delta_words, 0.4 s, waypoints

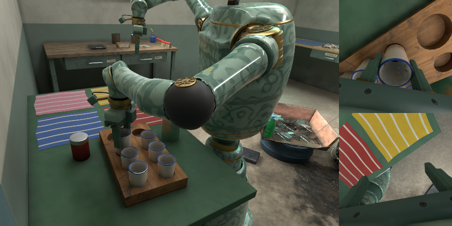R -157 235 1183, -5 100 -1, -11 0 99, 110. L -128 407 594, 1 100 1, 31 -1 95, 52. Base. Camera 1297, 3 45 89, 100 -6 0

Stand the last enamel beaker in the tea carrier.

R away 1 L down 10 close 5 B500500500
